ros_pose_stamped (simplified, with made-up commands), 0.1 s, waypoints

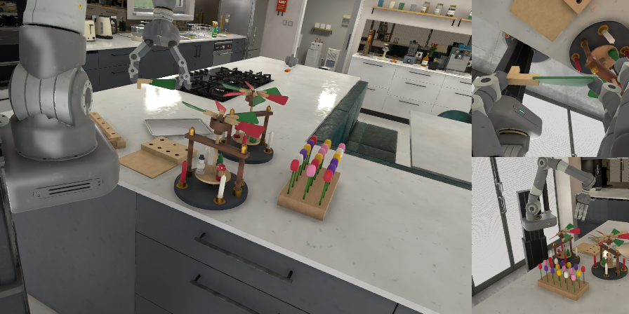R 389 286 309, -15 -25 -96, 87 -50 -1, 113, tips 0 -71 176, 30 95 176, 0 65 178, -30 95 176. Base. Camera -23 -698 569, 56 71 -43, 82 -56 14
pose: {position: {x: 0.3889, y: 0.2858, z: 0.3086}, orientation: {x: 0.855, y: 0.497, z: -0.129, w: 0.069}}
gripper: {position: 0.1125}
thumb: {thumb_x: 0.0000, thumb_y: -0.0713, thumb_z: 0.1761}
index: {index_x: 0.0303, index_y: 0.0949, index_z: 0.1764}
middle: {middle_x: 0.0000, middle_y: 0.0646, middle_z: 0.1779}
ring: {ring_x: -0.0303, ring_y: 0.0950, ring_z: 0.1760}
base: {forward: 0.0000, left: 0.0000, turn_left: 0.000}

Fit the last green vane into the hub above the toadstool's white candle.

pose: {position: {x: 0.4052, y: 0.2304, z: 0.3213}, orientation: {x: 0.934, y: 0.323, z: -0.146, w: 0.046}}
gripper: {position: 0.0982}
thumb: {thumb_x: 0.0000, thumb_y: -0.0538, thumb_z: 0.1775}
index: {index_x: 0.0303, index_y: 0.0957, index_z: 0.1759}
middle: {middle_x: 0.0000, middle_y: 0.0371, middle_z: 0.1771}
ring: {ring_x: -0.0303, ring_y: 0.0946, ring_z: 0.1762}
